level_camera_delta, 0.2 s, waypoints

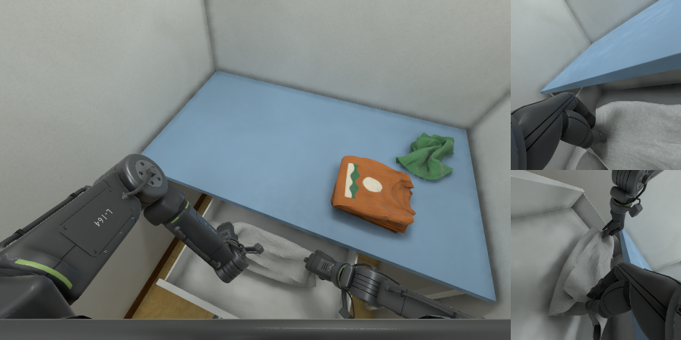R 174 741 154, 4 98 19, -85 -7 52, 0, tips 13 31 105, 18 42 106, 3 44 106, -10 38 102, -23 40 92. L -77 740 257, 7 98 17, 41 13 -90, 1, tips 12 -29 106, 14 -43 105, 4 -42 107, -11 -39 103, -23 -40 91. Base. Head 0 54. Camera 1499, 0 82 58, 100 0 0

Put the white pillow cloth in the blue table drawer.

R501511502502500499500t501518493i498490496m500496498r500500500l500500500 L501510501501500499499t502480493i502512495m501506497r500501499l499499501 B500500500
